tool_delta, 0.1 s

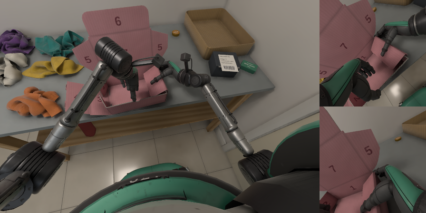R -14 442 435, -89 45 4, 8 8 99, 96, tips 17 -11 122, 21 103 125, 4 106 125, -12 107 122, -28 104 102. L -87 411 303, 2 97 -24, 7 -24 -97, 48, tips 14 -10 124, 21 -73 126, 4 -73 125, -12 -73 122, -27 -76 109. Base. Camera 1285, 2 86 50, 100 -2 0

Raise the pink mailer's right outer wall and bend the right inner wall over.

R497500501500500499490t497503501i500501499m500500500r500500500l500500500 L468486475507501493520t501509501i500485500m500484500r500484500l500485500
